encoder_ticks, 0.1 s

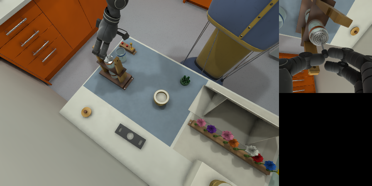R joints 125 46 -124 119 -71 -12 126, 780 -327 248, 44 -16 -88, 78 56 28, 1, tips 0 -13 159, 15 13 160, -15 9 160. Torso joints 630. Base. Camera 885 102 782, -18 -27 -94, -76 65 -4
3467,2577,636,3408,1235,1914,3481,1,0,-13,159,15,13,160,-15,9,160,630,0,0,2048

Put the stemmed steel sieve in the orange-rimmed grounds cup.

3458,2572,634,3407,1234,1905,3483,1,0,-11,158,15,9,159,-15,9,160,630,0,0,2048
